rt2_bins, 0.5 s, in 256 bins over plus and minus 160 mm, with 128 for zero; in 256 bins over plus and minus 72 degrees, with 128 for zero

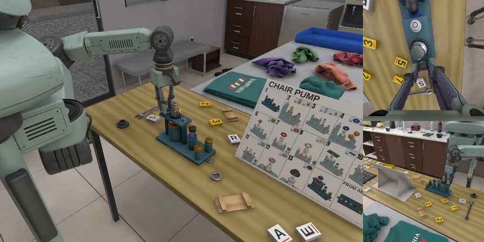R 612 52 137, 0 0 -100, -99 17 0, 22. Base. Camera 83 -575 598, 58 61 -54, 71 -70 -2

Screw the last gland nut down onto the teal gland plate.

0 128 128 128 128 128 89 228 128 128 128
